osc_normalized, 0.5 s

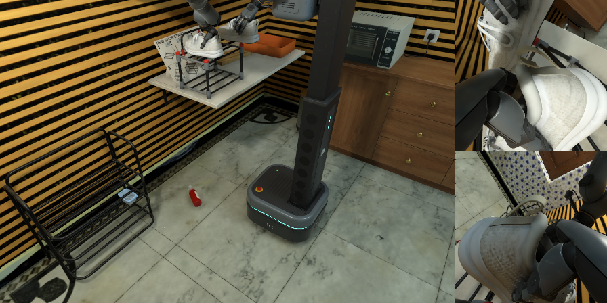R 459 -148 1140, 40 1 -92, -1 100 1, 72, tips 17 6 125, 28 95 126, 6 93 126, -17 93 121. L 585 27 1081, 40 -1 -92, 2 100 0, 70, tips 17 4 124, 27 -83 125, 6 -81 125, -15 -79 121. Base. Camera -564 1364 1642, 49 -63 -60, -80 -60 -2

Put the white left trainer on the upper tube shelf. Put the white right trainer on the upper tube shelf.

[0.000, 0.000, 0.000, 0.000, 0.000, 0.000, -0.18, 0.000, 0.000, 0.000, 0.000, 0.000, 0.000, 0.000, 0.000, 0.000, 0.000, 0.009, 0.000, 0.005, -0.003, -0.040, 0.000, 0.000, 0.000, -0.15, 0.000, 0.000, 0.000, 0.000, 0.000, 0.000, 0.000, 0.000, 0.000, 0.000, 0.000, 0.000, 0.000, 0.000, 0.000]
